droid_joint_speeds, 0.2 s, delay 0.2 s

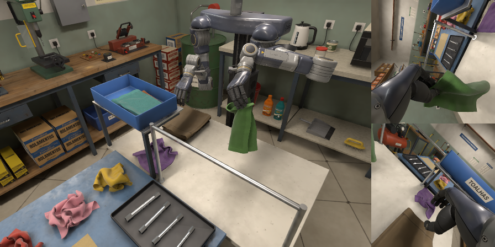R joints -72 11 44 128 -12 -87 1, 406 -33 230, 20 7 -98, 92 32 21, 49, tips 15 15 124, 21 79 126, 4 79 126, -13 80 121, -27 82 109. L joints 76 90 -76 133 45 -88 34, 429 325 359, 21 53 -82, -97 17 -14, 1, tips 17 -36 125, 21 -52 126, 2 -51 127, -13 -47 122, -28 -49 110. Torso joints 637. Base. Camera 1129 740 845, -55 -59 -58, -71 70 -5

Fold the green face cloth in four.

[0.00, -0.02, 0.00, -0.01, 0.01, 0.02, 0.01, 0.48, 0.000, 0.000, 0.000, 0.000, 0.000, 0.000, 0.000, 0.000, 0.000, 0.000, 0.000, 0.000, 0.000, 0.000, 0.000, 0.00, -0.01, -0.02, 0.00, -0.02, 0.01, 0.01, 1.00, 0.000, 0.000, 0.000, 0.000, 0.000, 0.000, 0.000, 0.000, 0.000, 0.000, 0.000, 0.000, 0.000, 0.000, 0.000, 0.004, 0.000, 0.000, 0.00]
